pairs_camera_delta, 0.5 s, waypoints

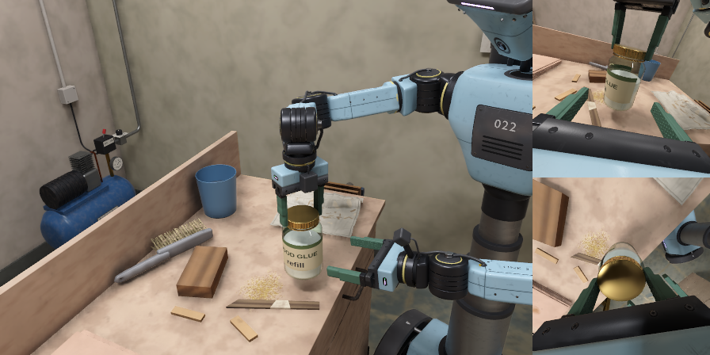R 76 81 953, 6 89 45, 89 -25 38, 75. L 169 168 929, -82 -7 56, 54 -40 74, 110. Camera 712, -6 -89 -45

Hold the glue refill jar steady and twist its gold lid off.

R: position x=+5 y=+0 z=-6 rotation rx=-0.1 ry=+0.0 rz=+0.0 grip=-10 | L: position x=-7 y=+1 z=+6 rotation rx=-0.1 ry=+0.0 rz=+0.1
